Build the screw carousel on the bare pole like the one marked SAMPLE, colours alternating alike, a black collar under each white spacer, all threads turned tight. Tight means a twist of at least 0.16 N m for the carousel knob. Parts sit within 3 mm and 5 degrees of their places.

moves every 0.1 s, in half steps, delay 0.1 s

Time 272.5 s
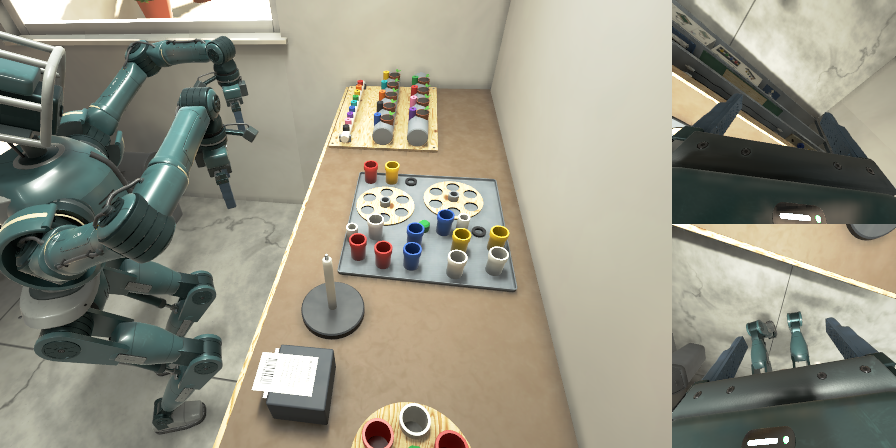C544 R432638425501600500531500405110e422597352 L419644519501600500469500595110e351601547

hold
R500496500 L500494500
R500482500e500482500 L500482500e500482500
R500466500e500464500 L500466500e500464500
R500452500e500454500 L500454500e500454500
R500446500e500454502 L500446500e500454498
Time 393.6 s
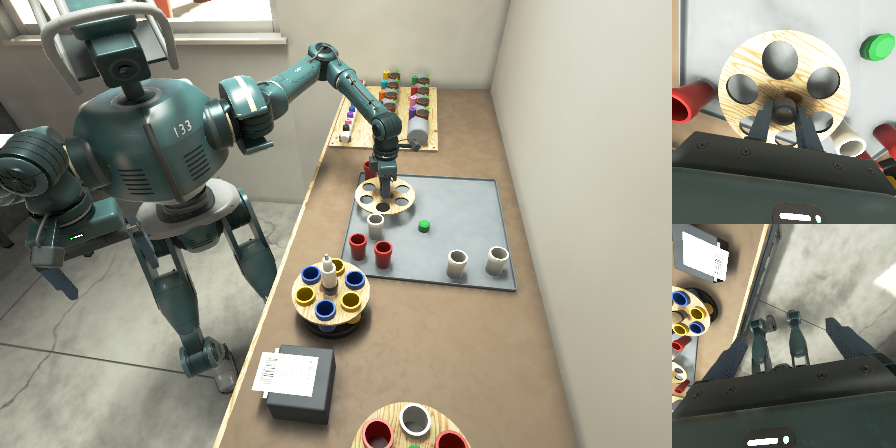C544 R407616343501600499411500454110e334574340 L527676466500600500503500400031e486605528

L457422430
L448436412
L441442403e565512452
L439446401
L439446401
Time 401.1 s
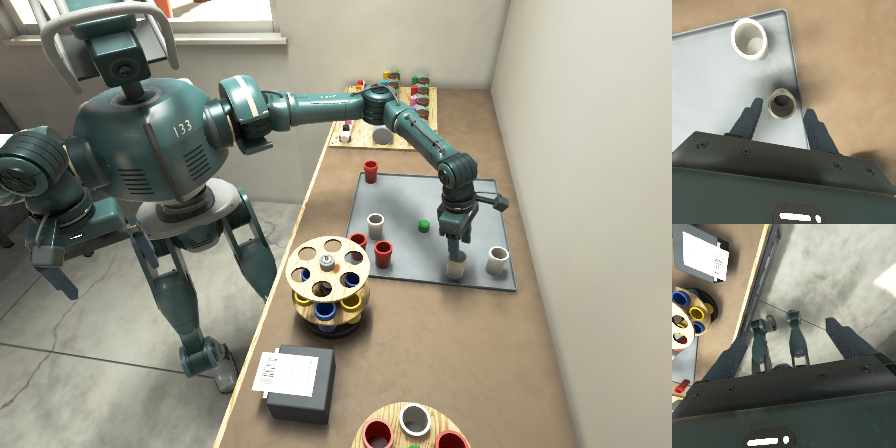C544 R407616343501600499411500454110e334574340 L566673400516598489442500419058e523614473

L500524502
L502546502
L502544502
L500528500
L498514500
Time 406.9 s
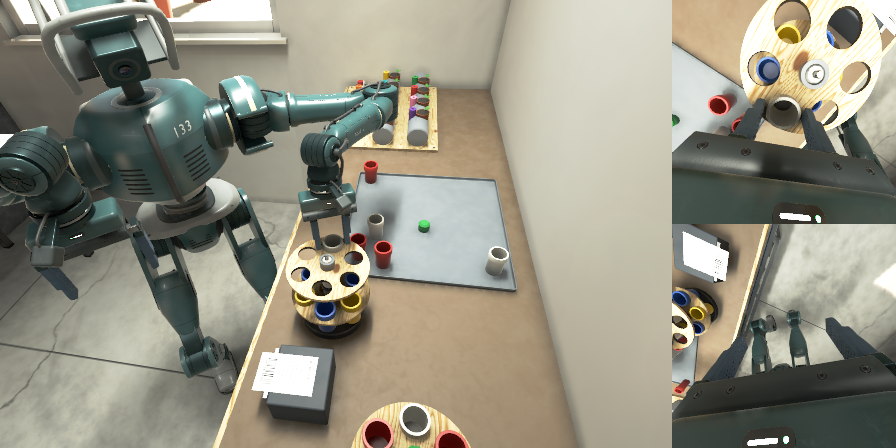C544 R407616343501600499411500454110e334574340 L492653391504598480402500480053e524611468

L506468513504496501500e501484506
L517458533506488501506
L532468562512478504500
L543498582515472505500
L546532589517470505500
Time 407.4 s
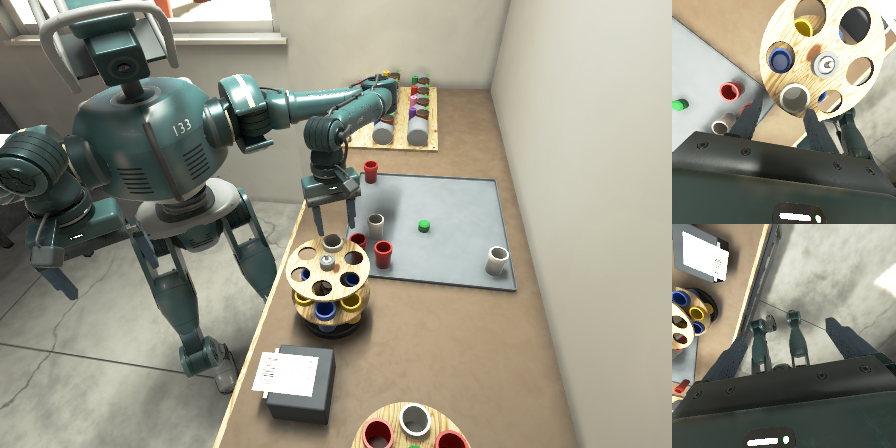C544 R407616343501600499411500454110e334574340 L497646401504599487405500468059e522608478

L540568579515474507500
L532594566513478506500
L524598549510482504500
L517584533506488503500
L509558520504494503500
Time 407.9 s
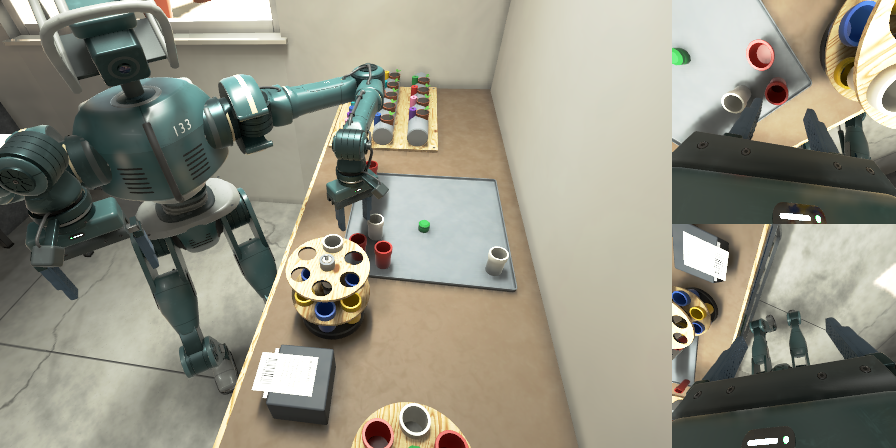C544 R407616343501600499411500454110e334574340 L505664418501600499413500450059e517608492

L505532509
L500514500
L500506498
hold
L500500500
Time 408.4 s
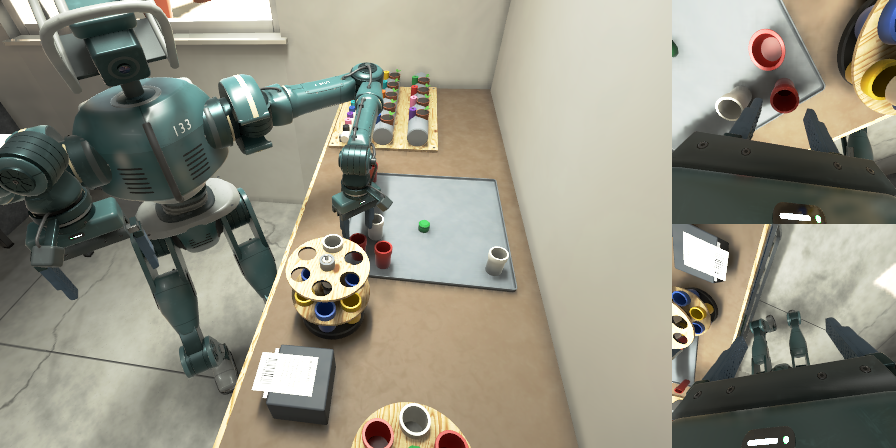C544 R407616343501600499411500454110e334574340 L506673420500600500415500448059e517609494

hold
hold
L500524498
L498546498
L498546500
L500528500
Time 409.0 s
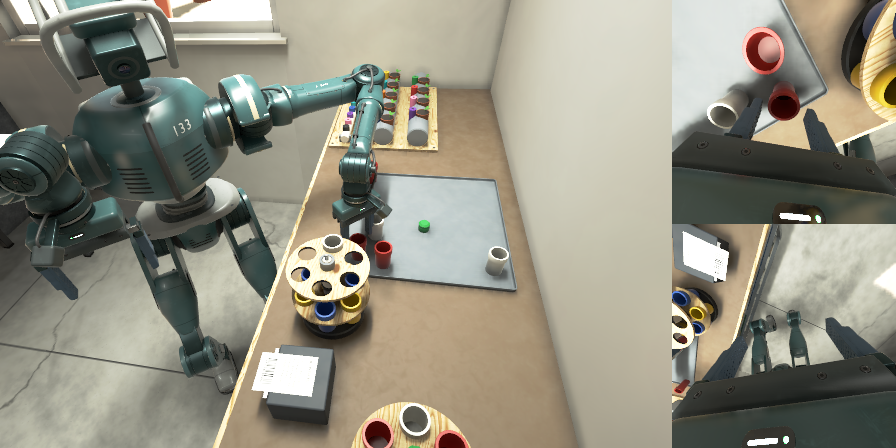C544 R407616343501600499411500454110e334574340 L506680420500600500415500448059e517610492

L500514500
hold
hold
L500498500500500500474
hold
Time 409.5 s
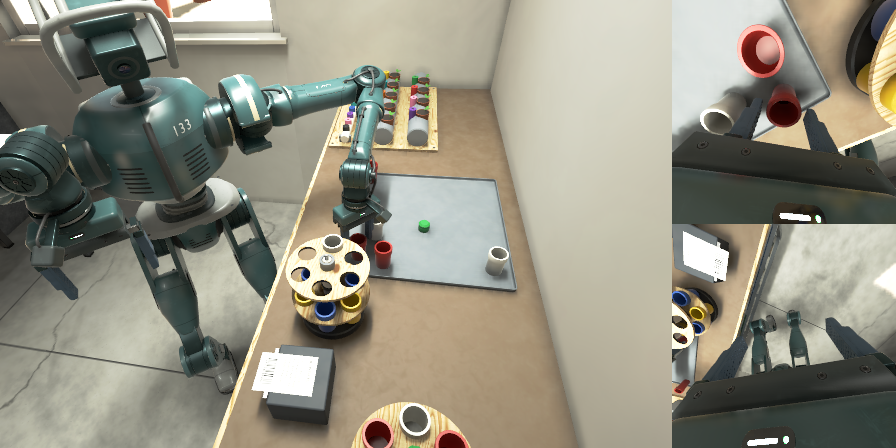C544 R407616343501600499411500454110e334574340 L506682420500600500415500448057e517610492

L500500500
hold
hold
hold
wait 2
L501472496500496500500
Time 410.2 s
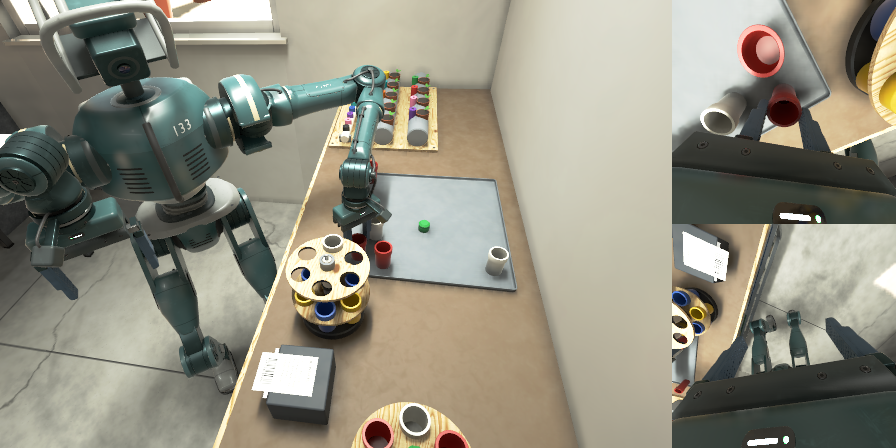C544 R407616343501600499411500454110e334574340 L506682420500600500415500448044e517610492

L500440488500492500500
L498410477500488498500
L497394469500484500500
L496382461500480500500
L497382459502480500500
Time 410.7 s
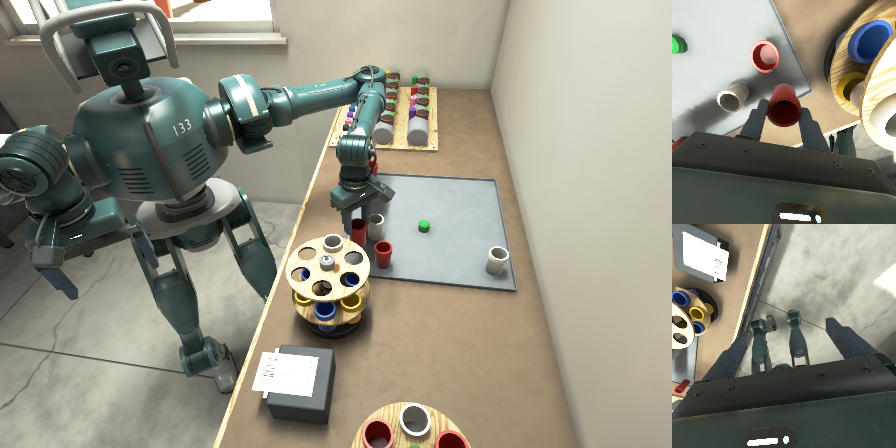C544 R407616343501600499411500454110e334574340 L506658414500600500422500438044e519609487

Re500500502 L497384455502478500500e519486432
L496392449500474500500
L494414436500466498500
L492442424500458500500
L490474411500452500500
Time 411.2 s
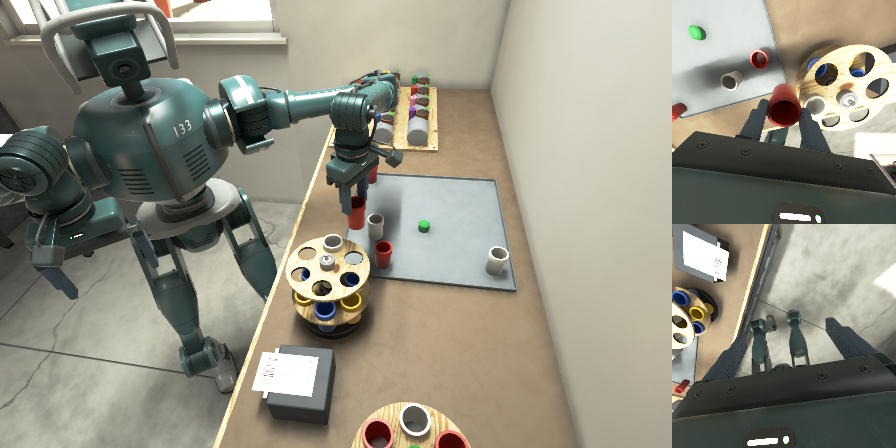C544 R407616343501600499411500454110e334574340 L504633398500600500442500418044e524605466

L490500411500452500500
L494520428500462500500
L496528453498476500500
L498524477498488500500
L499516494
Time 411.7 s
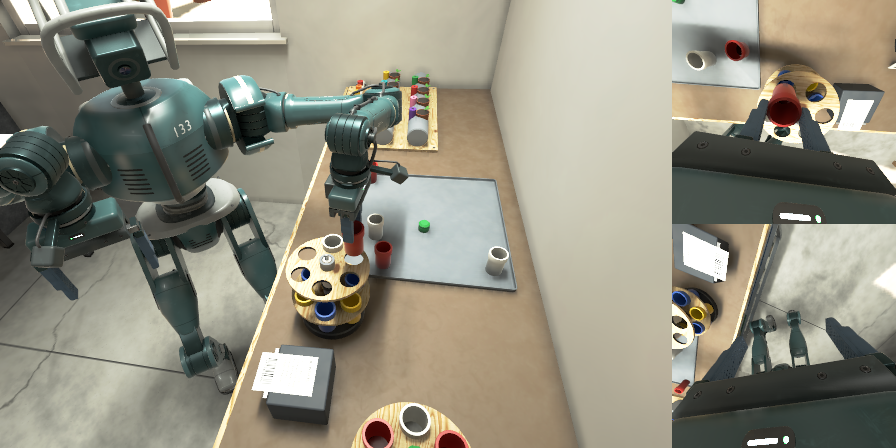C544 R407616343501600499411500454110e334574340 L502637382500600500469500405044e523605451

L500510500
hold
hold
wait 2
L500508500
L500514502
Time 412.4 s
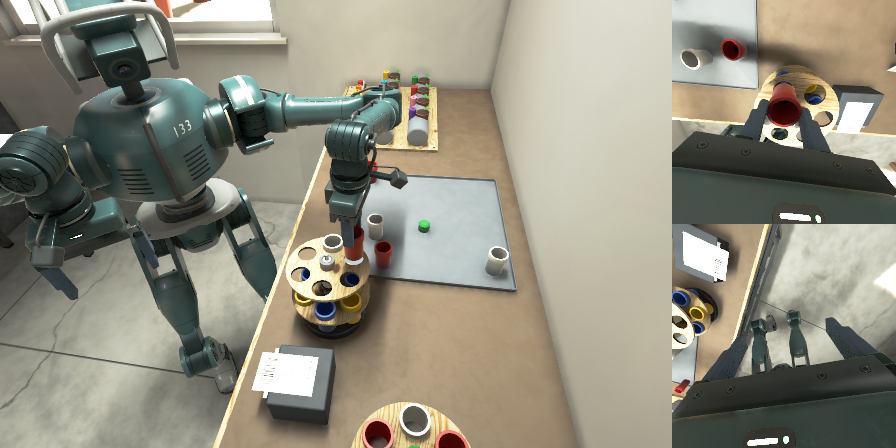C544 R407616343501600499411500454110e334574340 L502638382500600500469500405044e523606451

L500520502
L500524500
L500536500e501504508
L500546500
L500548500
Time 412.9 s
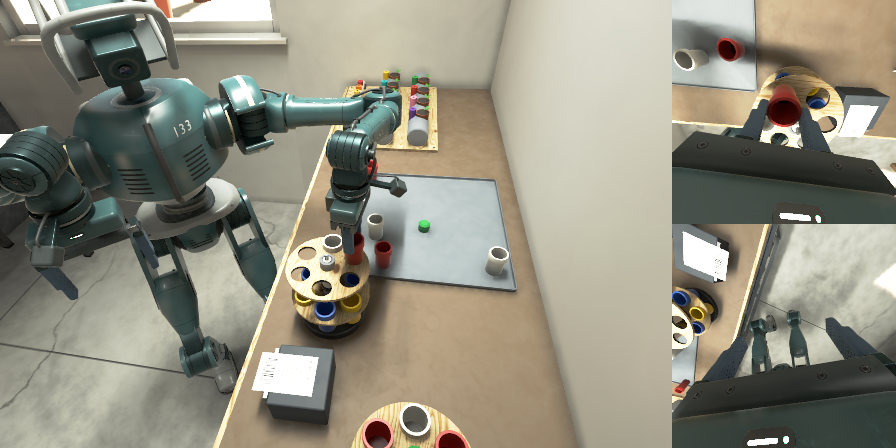C544 R407616343501600499411500454110e334574340 L502645382500600500469500405044e523608453

L500544500
L500528500
L500514502
hold
L500502500
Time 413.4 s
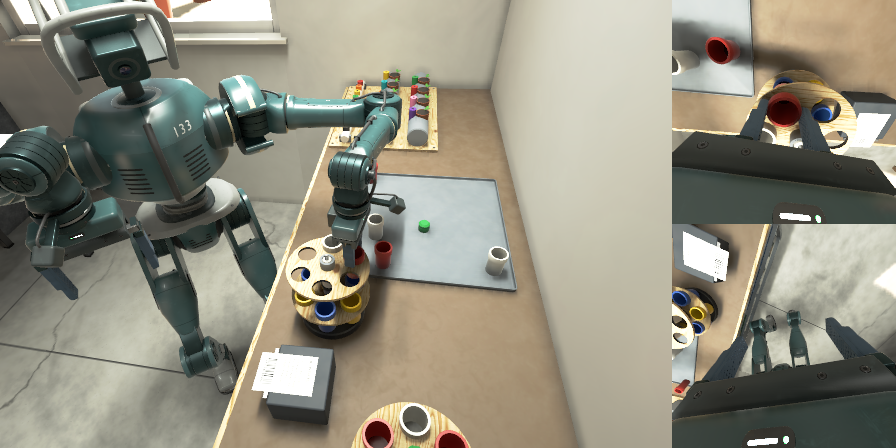C544 R407616343501600499411500454110e334574340 L502653383500600500469500405044e524610454

hold
hold
L500500500500500500510
L500500500500500500509
hold
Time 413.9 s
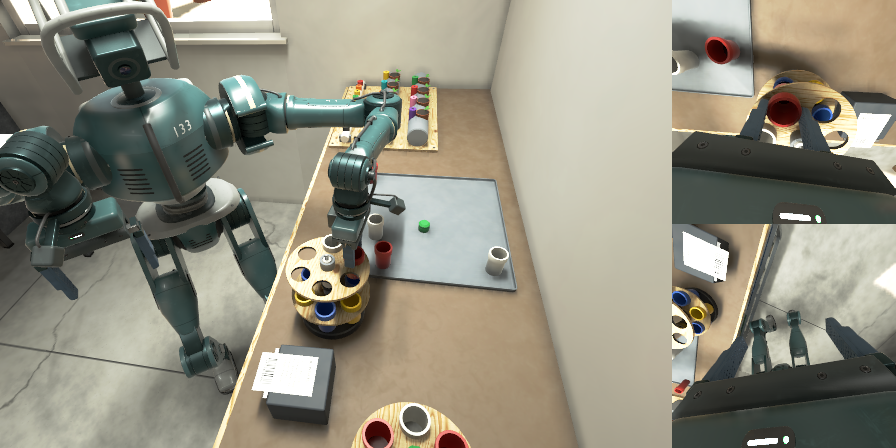C544 R407616343501600499411500454110e334574340 L502653382500600500469500405048e524610454

hold
L500496500
L501478504
L506458511500502500506
L519452530500506500500
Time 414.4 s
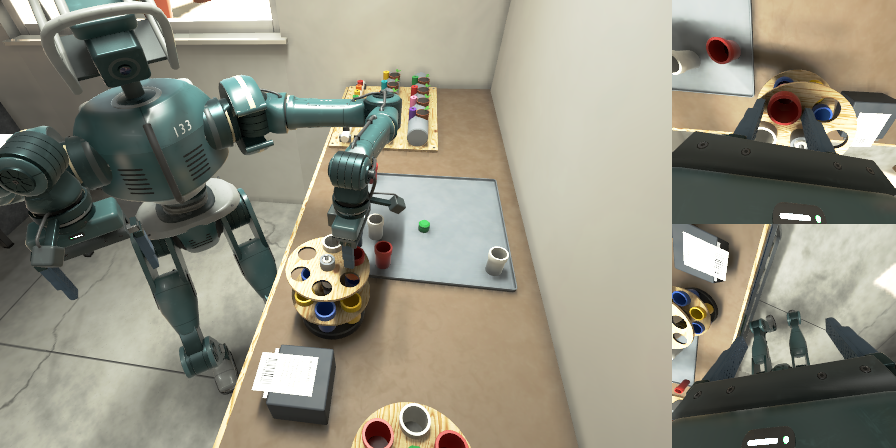C544 R407616343501600499411500454110e334574340 L503650383500600500468500405053e524609455

L534460550500508500500
L549484571500512500500
L556512580500514500500
L550546577502514500500
L542570566500512500500
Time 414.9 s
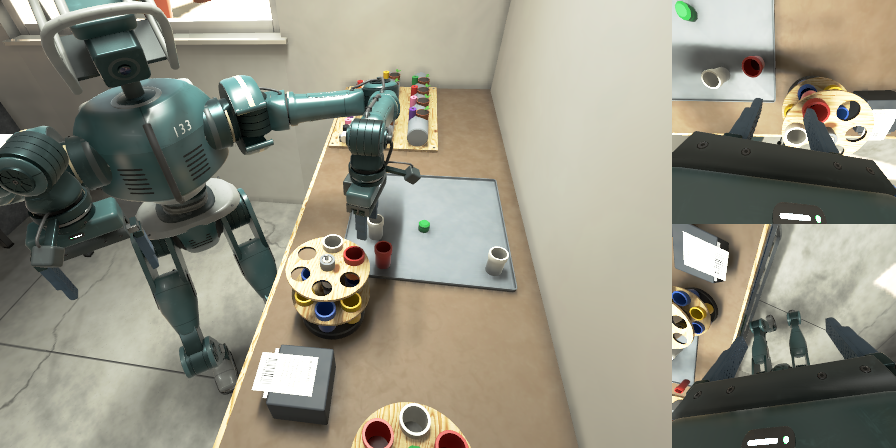C544 R407616343501600499411500454110e334574340 L514646399500600500459499409059e523609474

L534588552500508500500
L528594541500506500500
L519586530500506500500
L513566520
L506542511
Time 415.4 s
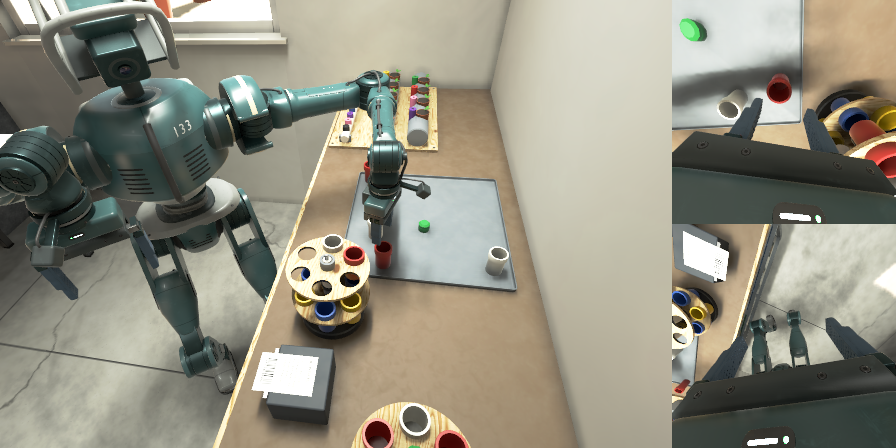C544 R407616343501600499411500454110e334574340 L521669411499600500453500412059e520611486

L504520503
L500508500
L500504500
hold
L500500500
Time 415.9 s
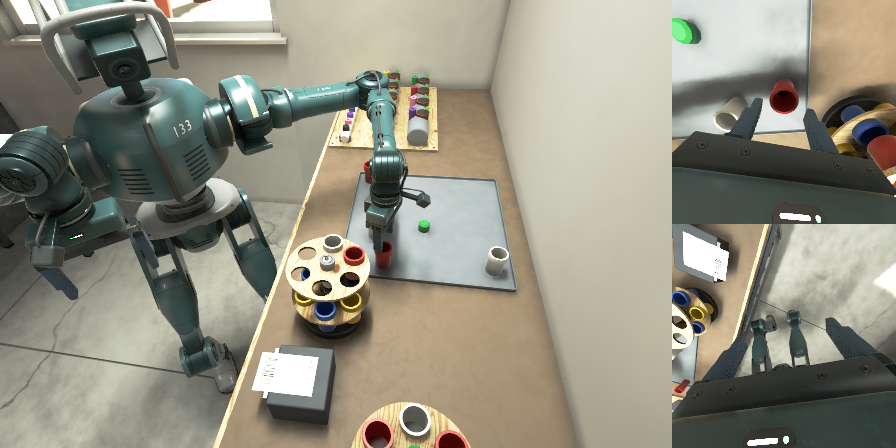C544 R407616343501600499411500454110e334574340 L522673412500600500453500412059e520611487

hold
hold
L500524500
L500546500
L500546500
L500530500
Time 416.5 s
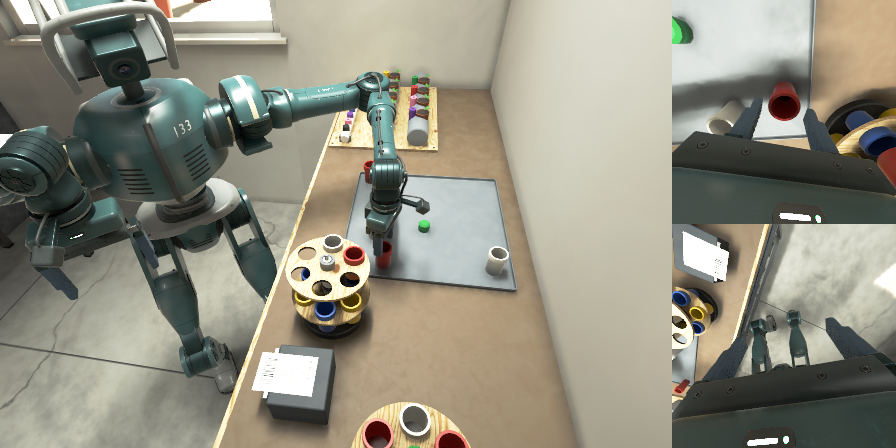C544 R407616343501600499411500454110e334574340 L522680412500600500453500412059e520612486

L500514500
hold
hold
L500500500500500500474
hold
hold
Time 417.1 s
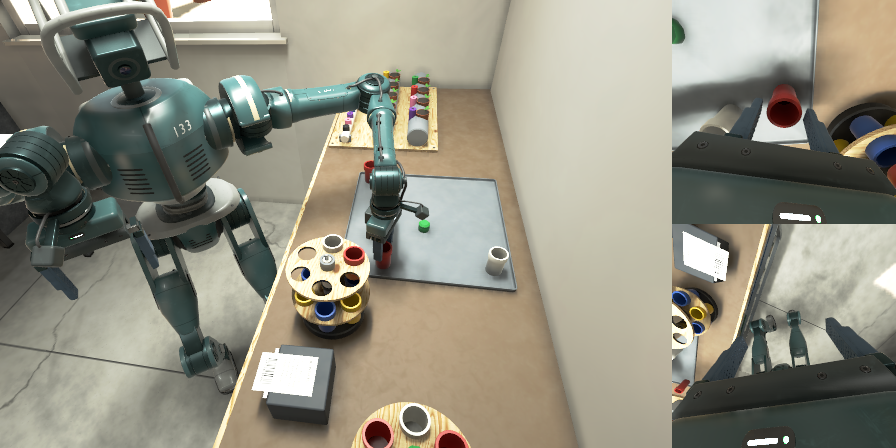C544 R407616343501600499411500454110e334574340 L522682412500600500453500412049e520612486

hold
hold
hold
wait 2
L494474497
L489444494500498500500
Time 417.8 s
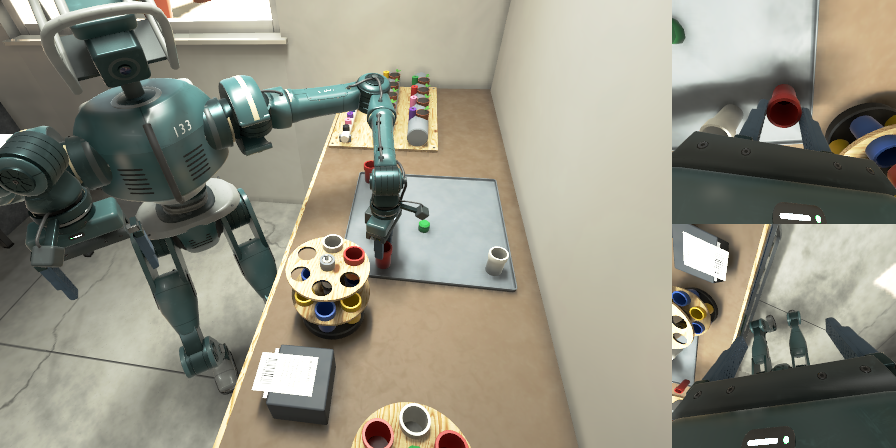C544 R407616343501600499411500454110e334574340 L521680412500600500453500412045e520612486

L482416489500496498500
L474398484502494500500
L467390480502494500500
Re500500500 L463390480500494500500e509482469
L461390479500492500500
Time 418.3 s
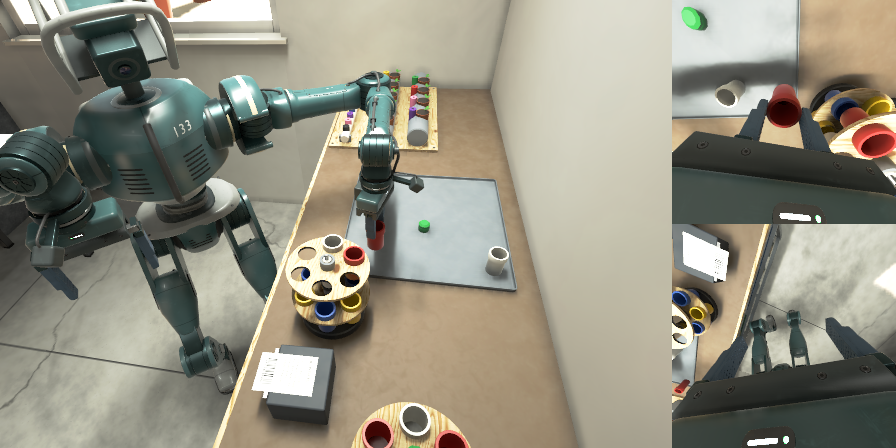C544 R407616343501600499411500454110e334574340 L514654407500600500457500410045e521609482

L459392477500492500500
L450410471502490500500
L437430463502486500500
L418456454500484500500
L407482448500482500500e502484413
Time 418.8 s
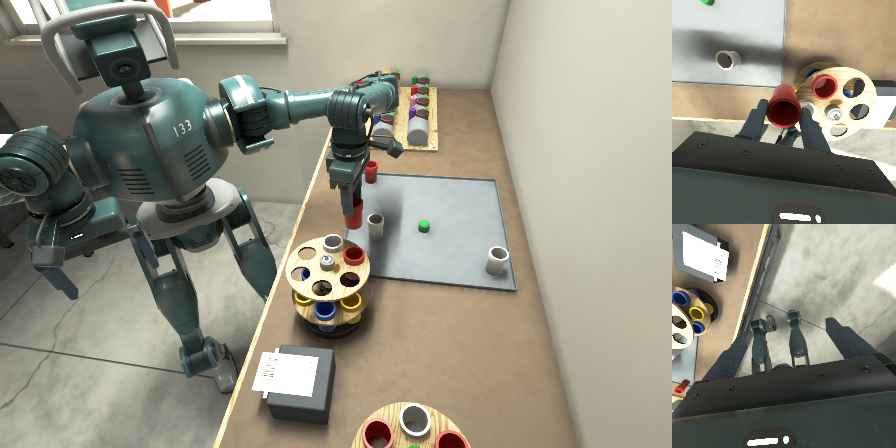C544 R407616343501600499411500454110e334574340 L499633399501600500467500406045e524604464

L401500447500480502500e496482412
L409510451500480502500e491480419
L431520462500486502500e489480441
L456526474500492500500e492492460
L478522488498496500500e497500483
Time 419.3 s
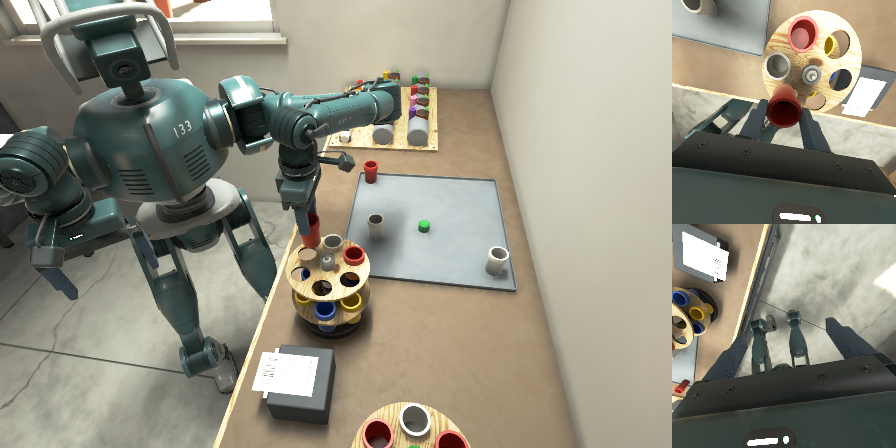C544 R407616343501600499411500454110e334573340 L478635388500600501481501402045e522600446

L492516497
L500508500
hold
L500502500
hold
hold
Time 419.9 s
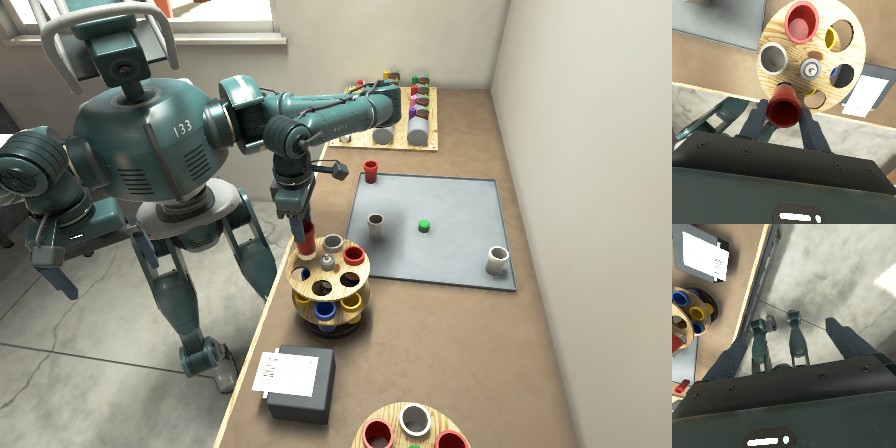C544 R407616343501600499411500454110e334574340 L477638387500600500481500402045e522601445

hold
L500508498
L498514498
L498520498
L498524500
L500536500
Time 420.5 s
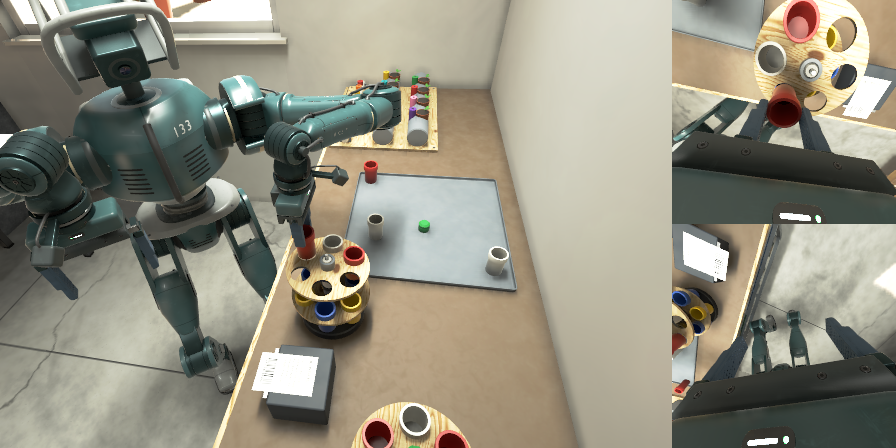C544 R407616343501600499411500454110e334574340 L477642387500600500481500402045e522602445

L500546500
L500548500
L500542502
L500528502
L500516500
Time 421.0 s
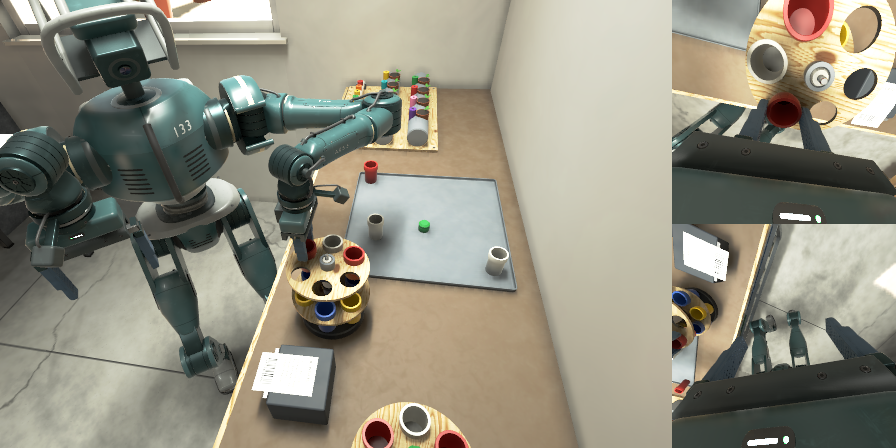C544 R407616343501600499411500454110e334574340 L477653387500600500481500402045e522607446

hold
hold
hold
L502500500500500500510
L502500500500500500508
L500500500
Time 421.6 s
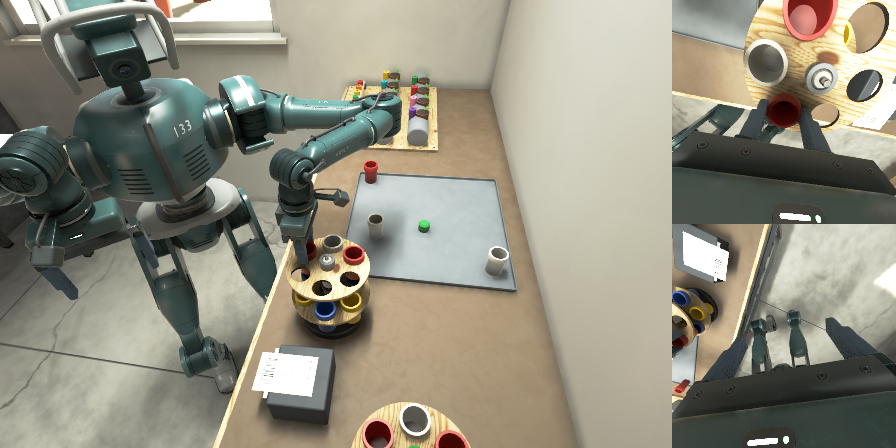C544 R407616343501600499411500454110e334574340 L477653387500600500481500402051e522607446

hold
L500486502
L503462509
L514450529502500502506
L527452559501500504500
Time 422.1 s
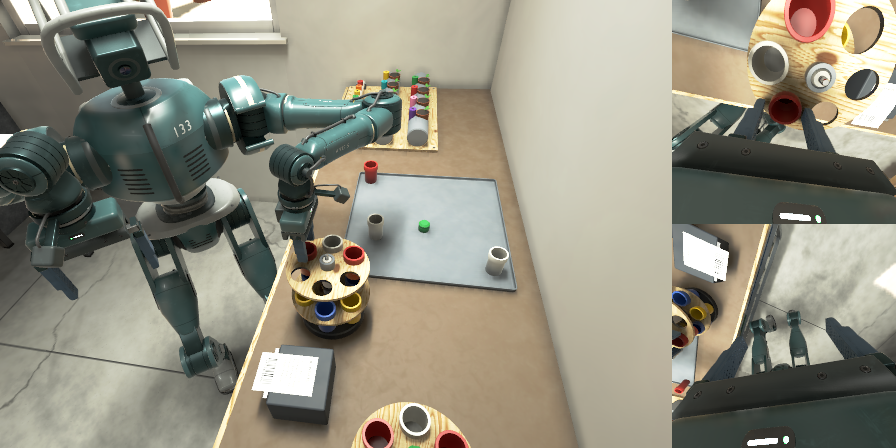C544 R407616343501600499411500454110e334574340 L478648388500600500481500402053e523605449

L541470586501500504500
L550490605501502504500
L556506615501502506500
L558518615503502507500
L562526616503502507500
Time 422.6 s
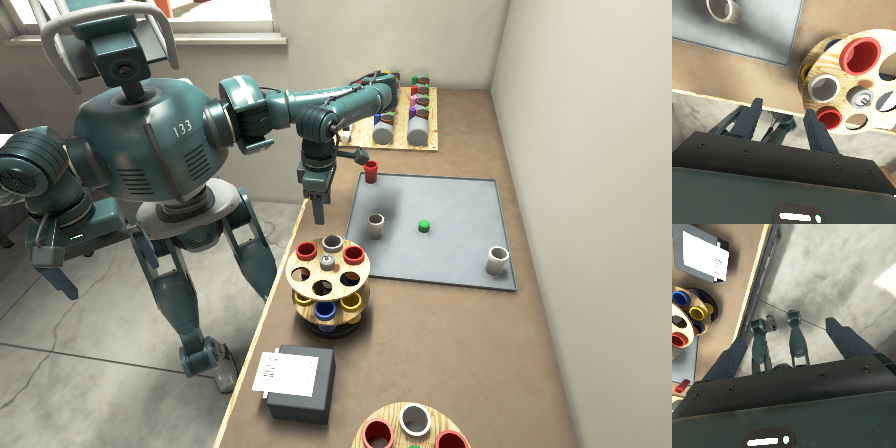C544 R407616343501600499411500454110e334574340 L490644413495600500481499402059e520607485

L561528611503502507500
L562530614e421510635
Re500500500 L561532611501500504500e414514614
L560532613501502506500e409512598
L556532615503502507500e412506579
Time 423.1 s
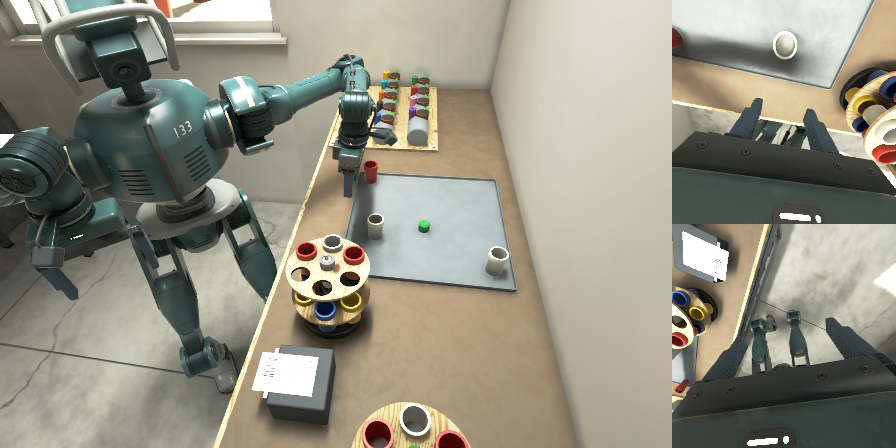C544 R407616343501600499411500454110e334574340 L506652443490599501479499402059e499610518

L550532618503502505500
L547532619501502504500e414482557
L541532622501502504500e422474544
L532532623503502505500
L524532624503502505500
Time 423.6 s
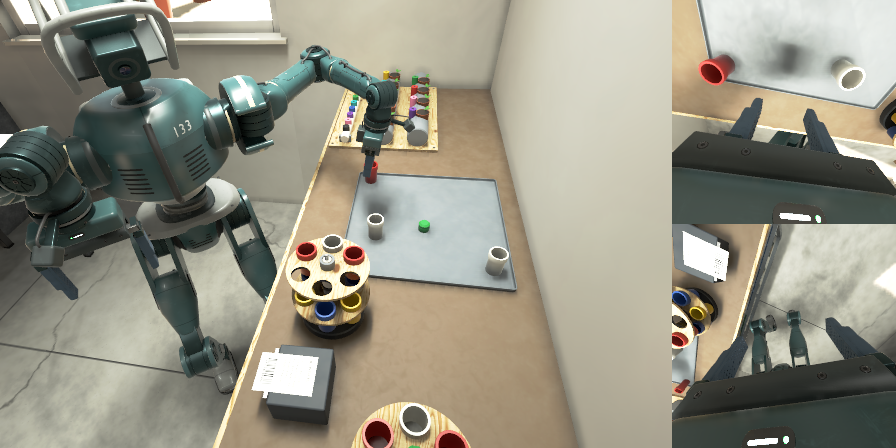C544 R407616343501600499411500454110e334574340 L518661475484599503478499402059e477607532

L514534622501502504500
L505534602501502504500e453506517
L501536577
L501532545
L499522518502500500500
